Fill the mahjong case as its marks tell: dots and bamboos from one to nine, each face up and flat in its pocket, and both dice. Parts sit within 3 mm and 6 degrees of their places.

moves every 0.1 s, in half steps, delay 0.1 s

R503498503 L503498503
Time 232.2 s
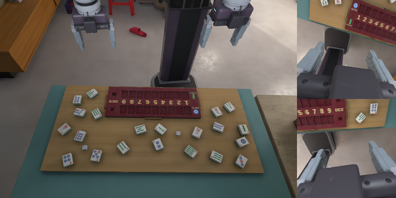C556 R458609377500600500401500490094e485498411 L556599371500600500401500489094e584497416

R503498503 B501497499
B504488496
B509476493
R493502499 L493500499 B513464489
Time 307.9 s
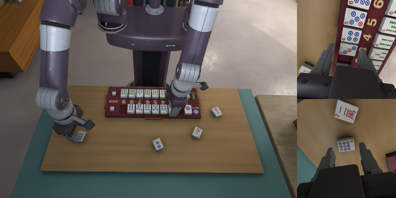C556 R436664321500600501523499597054e448561372 L526663347494600504499496600054e541548383

L462488409499474494500
L456494398497470493500
L457500399496470495500
L461506408495472497500
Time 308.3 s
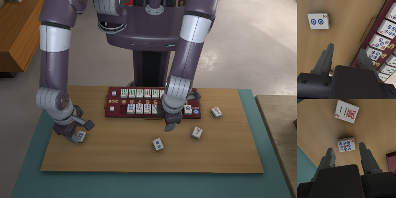C556 R436664321500600500523499597054e448561372 L517661328497600503479496598054e536555376

L466510422495476497500
L476510445495484497500
L487506469496490499500
L496502488
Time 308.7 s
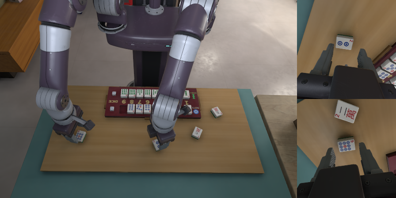C556 R436664321500600501523499597054e448561372 L511663313500600501465499594054e532567368

hold
hold
L501498503500500500500
hold
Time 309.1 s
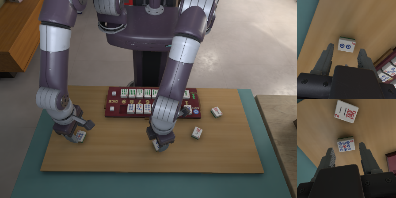C556 R436664321500600501523499597054e448561372 L511663312500600500464500593054e531569367

hold
R502506501497502501500 L500508500
R502516501 L500518500
R502522501499502502500 L502526501
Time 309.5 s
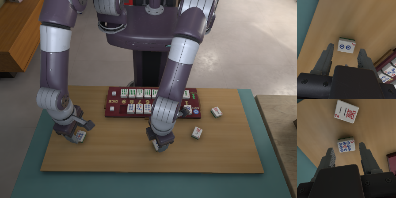C556 R436665321500600500524500597054e448561372 L511664312500600500464500593054e531569367

R500524500 L502528501
R502520501 L502524501
R502514501500500500460 L501516503498500499460
R502506501500500500460 L501506503498500499460
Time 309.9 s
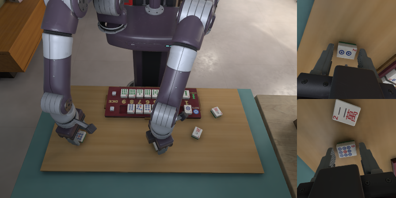C556 R436670320500600500524500597054e447564370 L511670312500600500464500593052e531573366

R501500503498500499460 L501502503500500500461
hold
R502498501500500500460
R502498501500500500490
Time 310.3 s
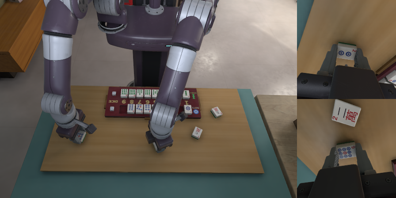C556 R436671321500600499524501597039e447565370 L511670312500600500464500593039e530574366

R502494501500500500490 L502498501
R500480500500500500490 L502482501
R502462501500498500500 L502464504499498502500
R509450508500482500500 L505450511499486502500
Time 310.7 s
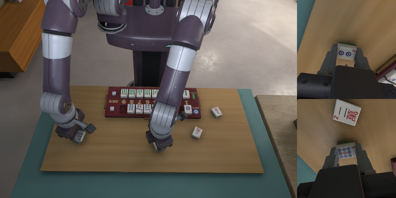C556 R436668320500600500524500597039e447564371 L511668312500600500463500593039e531573366

R518448517500460500500 L512450518500468500500
R531462526502430501500 L520464528501442498500
R542480531502406501500 L527480538503422499500
R545490533502394501500 L529490543502414501500
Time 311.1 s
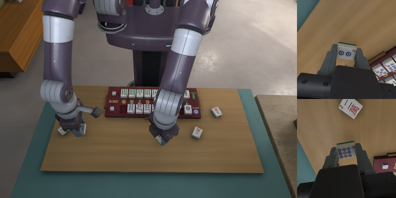C556 R441660324500600499486501599039e450557375 L513660316500600499437501577039e532564370

R547492534502390501500 L529492543500412500500
R546492536500390500500 L530492545500410500500
R544494535500392500500 L530494545502410501500
R544496535502392501500 L529496543502412501500
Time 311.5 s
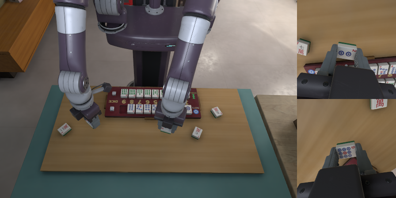C556 R450658331500600499419501559039e455552379 L519658325500600499403500523039e536556375

R544498535502390501500 L529498543503412499500
R544498535502392501500 L529498543503412499500
R546500536502390501500 L529498543500410500500
R546502536502392501500 L529502543500410500500
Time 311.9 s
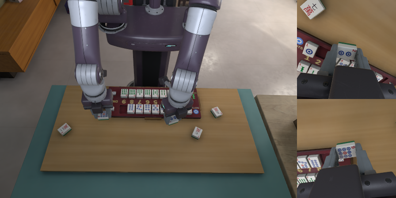C556 R459658338499600499401499483039e460548383 L525658334500600500409500459039e539551379

R544502535500392500500 L529502543500410500500
R544504535500390500500 L527504542502410501500
R545506533502392501500 L527504542502412501500
R540506530502402501500 L526506540501420498500
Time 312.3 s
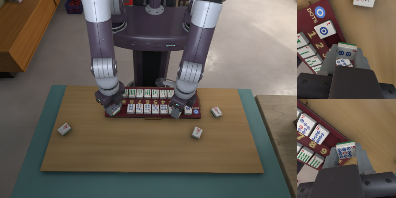C556 R469659345499600499444499417039e465546386 L531659343499600500454499411039e542547383

R534506528501416498500 L521506533501432498500
R523504520501442498500 L513504523500454500500
R514502512500466500500 L507502514500472500500
R507500504500486500500 L504500508
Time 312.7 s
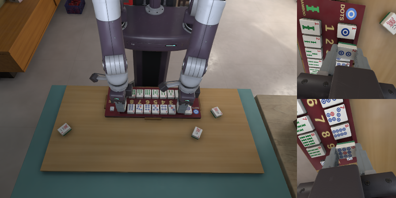C556 R475661350500600500494500400039e469546388 L535661349500600500495500400039e544545386

hold
R499498502
hold
hold
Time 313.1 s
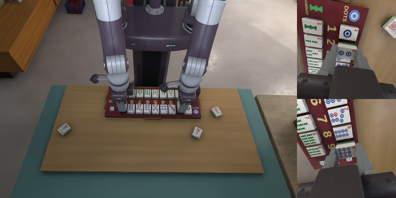C556 R475661350500600500498500400039e470546388 L535661349500600500498500400039e544545386

hold
R501508503 L499508502
R498518503503498499500 L499518502501498498500
R498526503 L499524502
R499528502501500498500 L499526502
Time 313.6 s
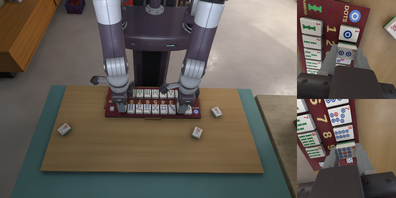C556 R475664350500600501499501400039e470547387 L535663349501600501499501400039e544547385

R501524503 L501522503498500499500
R501516503500500500512 L501516503498500499512
hold
hold
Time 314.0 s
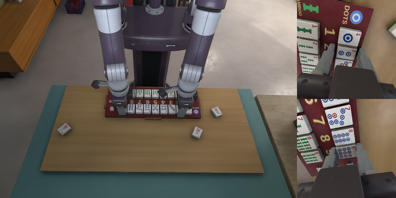C556 R475669351500600502498502400051e470550384 L535668349501600500499500400051e543550382

R499498502
R499496502
R499484502 L502484501
R499468502500500500540 L503466502500500500540
R489452505500500500540 L514450505500500500540
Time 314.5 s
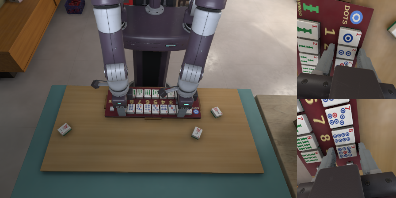C556 R475668350500600502499502400051e470550384 L535667349501600500499500400051e543549383

R476442508500500500538 L532442507500500500535
R456444511 L555442508
R441448513499500502500 L576448513
R432454515 L585454514500500500500
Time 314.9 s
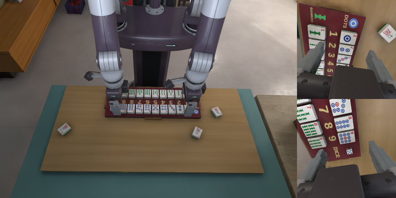C556 R470657352501600501498501400094e466543391 L541656350501600500499500400094e548542389

R431456513499500502500 L585460514
R436458512 L579464512500500500500
R446464512 L569466513
R462476510 L548476508
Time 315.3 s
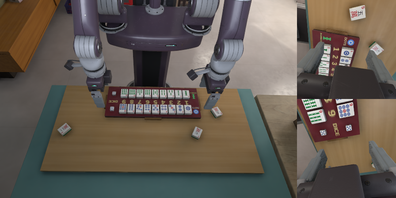C556 R456647354501600500498500400094e459537398 L558647353500600499499499400094e557536396

R477486506 L528488505
L513496502
R497498501499500502500
R501498503
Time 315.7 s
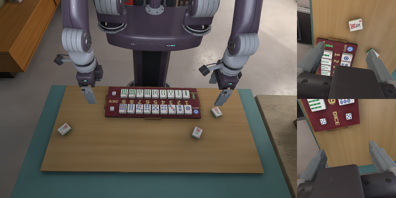C556 R451644355500600500499500400094e457535401 L565644354500600500499500400094e560534399

hold
hold
hold
hold
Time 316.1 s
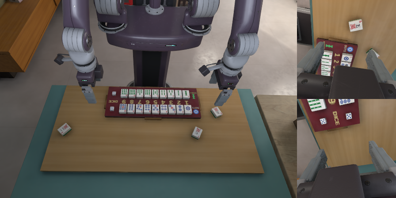C556 R451644355500600500499500400094e457535401 L565644354500600500499500400094e560534399

hold
hold
hold
hold
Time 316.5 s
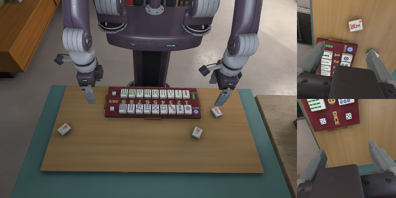C556 R451644355500600500499500400094e457535401 L565644354500600500499500400094e560534399

hold
hold
hold
hold
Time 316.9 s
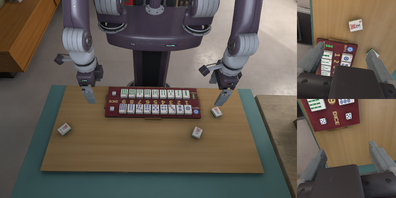C556 R451644355500600500499500400094e457535401 L565644354500600500499500400094e560534399

done
